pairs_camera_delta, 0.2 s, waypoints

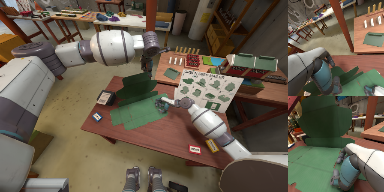R 118 110 839, -59 66 47, -41 -74 53, 12, tips 26 36 131, 26 83 134, 8 54 91. L 23 -156 689, 6 73 68, 35 62 -70, 24, tips 24 -28 134, 25 -89 135, 8 -55 93. Base. Head 0 54. Camera 744, 0 -59 -81

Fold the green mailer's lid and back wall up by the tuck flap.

R: position x=+0 y=+8 z=+5 rotation rx=-0.5 ry=+0.0 rz=+0.0 grip=-8 thumb thumb_x=-1 thumb_y=+4 thumb_z=-1 index index_x=+1 index_y=-8 index_z=-2 middle middle_x=+0 middle_y=+0 middle_z=-4 | L: position x=-18 y=-39 z=+19 rotation rx=-1.4 ry=+0.7 rz=-0.5 grip=+1 thumb thumb_x=+0 thumb_y=+1 thumb_z=+0 index index_x=+0 index_y=+0 index_z=+0 middle middle_x=+0 middle_y=+0 middle_z=+0 | base forward=+0 left=+0 turn_left=+0.0 | head pan=-0.6 tilt=+0.3
